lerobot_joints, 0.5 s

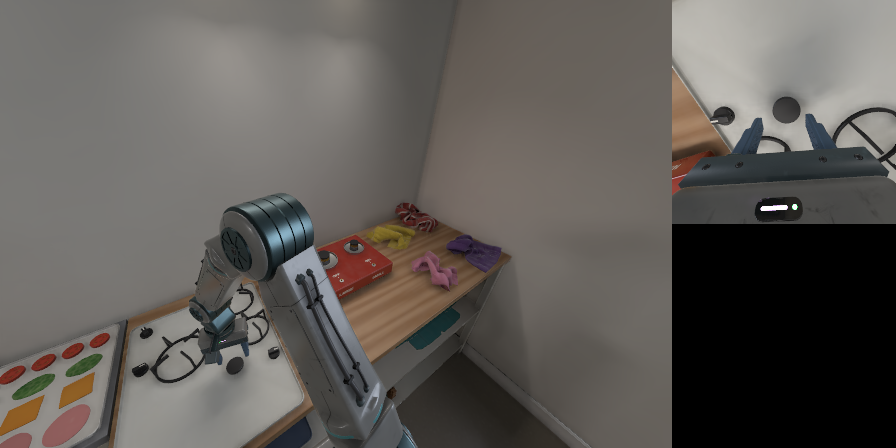R joints -13 28 13 118 -10 35 45, 460 176 59, 0 0 -100, 20 98 0, 61. Torso joints 536. Base. Camera 1 105 711, 74 -44 -51, -51 -86 0
{"j1.pos": -13.0, "j2.pos": 27.5, "j3.pos": 12.9, "j4.pos": 118.2, "j5.pos": -10.5, "j6.pos": 35.3, "j7.pos": 44.8, "grip.pos": 55, "t1.pos": 536.0, "forward.pos": 0.0, "left.pos": 0.0, "turn_left.pos": 0.0}

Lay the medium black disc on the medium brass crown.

{"j1.pos": -13.9, "j2.pos": 28.1, "j3.pos": 12.7, "j4.pos": 118.1, "j5.pos": -10.6, "j6.pos": 35.0, "j7.pos": 45.7, "grip.pos": 55, "t1.pos": 536.0, "forward.pos": 0.0, "left.pos": 0.0, "turn_left.pos": 0.0}
